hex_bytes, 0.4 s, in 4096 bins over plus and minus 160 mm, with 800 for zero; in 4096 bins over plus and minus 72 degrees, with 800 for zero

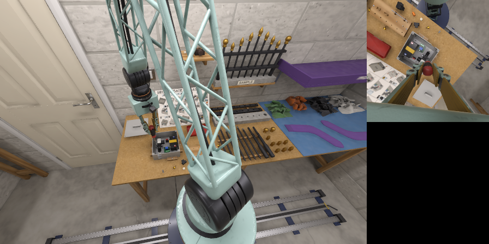R -188 602 506, 1 100 0, -82 0 -57, 32. Base. Head -51 47. Camera 1653, 0 73 68, 100 0 0

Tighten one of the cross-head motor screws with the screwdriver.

8007FD7F68048015DBFF8800800800800800
